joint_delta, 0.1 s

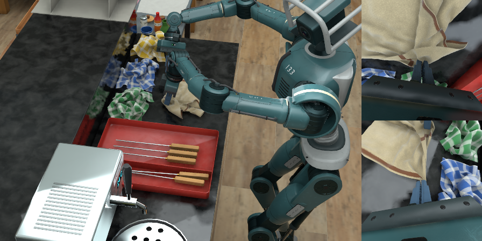R joints 88 43 -98 63 132 -71 70, 576 -216 26, 0 63 -78, 86 39 32, 2. L joints 98 5 -104 71 91 -74 66, 550 -23 29, 22 -2 -98, 1 100 -2, 5. Torso joints 417. Base. Camera 287 1540 1359, 10 -74 -67, -99 -14 1

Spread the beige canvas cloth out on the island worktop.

R503503496500492502504501 L501492496492497490503508
